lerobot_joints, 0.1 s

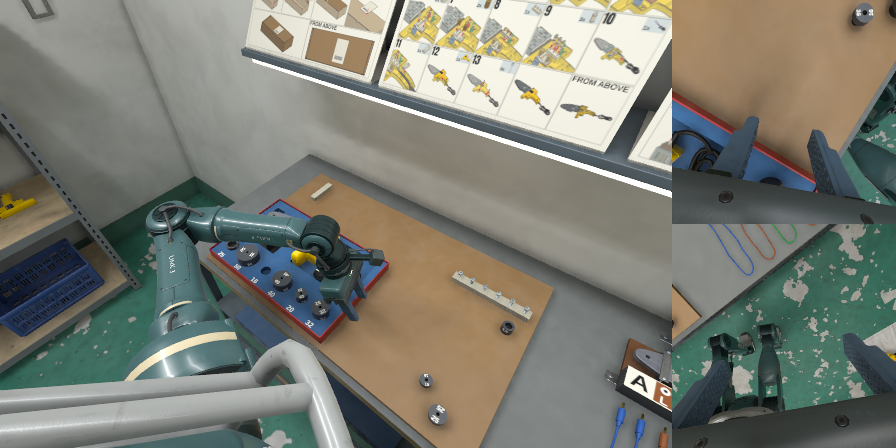R joints -16 135 41 95 -45 100 -147, 382 -292 1159, 0 0 -100, 0 -100 0, 110. L joints 94 90 -89 131 -85 73 -7, 357 304 908, 23 -25 -94, -74 -67 0, 49. Torso joints 309. Base. Camera 152 -43 1561, 30 64 -71, 89 -46 -4
{"right_j1.pos": -15.9, "right_j2.pos": 135.1, "right_j3.pos": 41.2, "right_j4.pos": 95.5, "right_j5.pos": -44.6, "right_j6.pos": 100.0, "right_j7.pos": -147.3, "right_grip.pos": 100, "left_j1.pos": 93.6, "left_j2.pos": 89.8, "left_j3.pos": -89.3, "left_j4.pos": 131.1, "left_j5.pos": -84.9, "left_j6.pos": 73.4, "left_j7.pos": -6.9, "left_grip.pos": 45, "t1.pos": 309.4, "forward.pos": 0.0, "left.pos": 0.0, "turn_left.pos": 0.0}

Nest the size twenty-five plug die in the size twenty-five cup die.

{"right_j1.pos": -15.9, "right_j2.pos": 135.1, "right_j3.pos": 41.2, "right_j4.pos": 95.5, "right_j5.pos": -44.6, "right_j6.pos": 100.0, "right_j7.pos": -147.3, "right_grip.pos": 100, "left_j1.pos": 92.4, "left_j2.pos": 79.6, "left_j3.pos": -88.5, "left_j4.pos": 132.0, "left_j5.pos": -88.8, "left_j6.pos": 72.5, "left_j7.pos": 4.8, "left_grip.pos": 45, "t1.pos": 309.4, "forward.pos": 0.0, "left.pos": 0.0, "turn_left.pos": 0.0}
